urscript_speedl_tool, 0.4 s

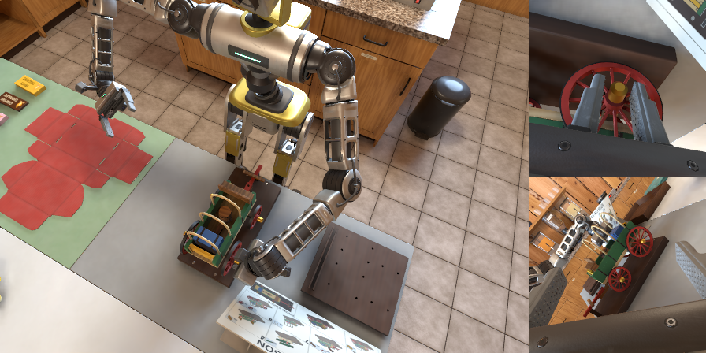R -439 737 593, 49 1 -87, -71 59 -39, 110. L -52 876 188, -38 90 20, -45 0 -89, 27. Base. Camera 953, 2 88 48, 100 -2 0

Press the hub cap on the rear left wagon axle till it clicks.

speedl(in_tool([0.000, 0.000, 0.000, 0.00, 0.00, 0.00]), a=5) # right
rq_move(0) # right
speedl(in_tool([0.039, 0.000, -0.015, 0.00, 0.00, 0.00]), a=5) # left
rq_move(193) # left
set_base([0.000, 0.000, 0.000])
